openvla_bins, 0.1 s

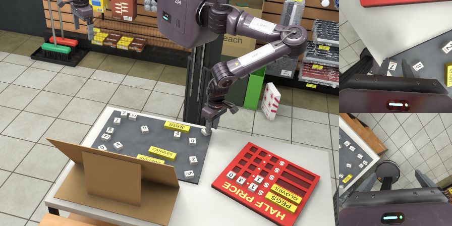R -371 -353 1635, -5 78 62, -63 -50 59, 110. L 177 64 1582, -5 79 62, -71 40 -57, 35. Base. Camera 1084, 5 -78 -62

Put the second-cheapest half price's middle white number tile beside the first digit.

128 128 128 128 128 128 255 124 124 133 127 136 134 81 128 128 128
